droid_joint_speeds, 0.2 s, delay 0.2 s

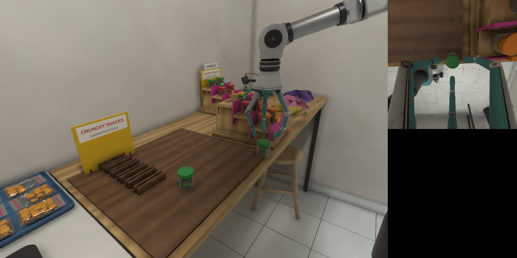R joints 66 91 -84 118 -99 74 -30, 332 -405 95, 0 0 -100, -54 -84 0, 62, tips 0 -37 199, 32 19 199, -32 18 199. Torso joints 413. Base. Camera 89 233 370, 62 -70 -36, -76 -64 -6

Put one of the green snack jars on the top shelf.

[-0.10, -0.07, -0.06, -0.07, -0.08, -0.14, 0.02, 0.68, 0.000, 0.021, 0.000, -0.012, -0.004, 0.000, 0.013, -0.006, 0.000, 0.000, 0.000, 0.000, 0.00]
